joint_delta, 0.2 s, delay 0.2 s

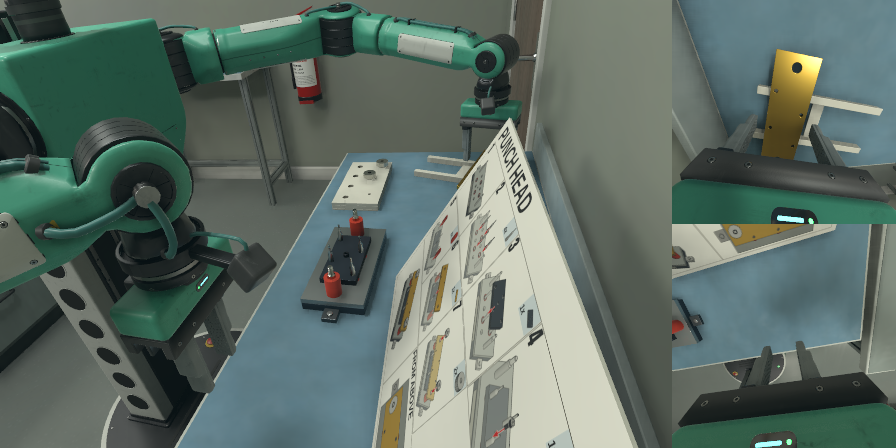R joints 93 72 -87 120 93 -95 -131, 477 -361 133, -1 -1 -100, -1 -100 1, 35. L joints 92 32 -101 59 97 -82 -81, 761 299 50, 0 0 -100, -95 30 1, 76. Torso joints 605. Base. Camera 708 -582 454, -29 79 -54, 96 26 -13

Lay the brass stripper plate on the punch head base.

L480501501500490516493500 B500500500
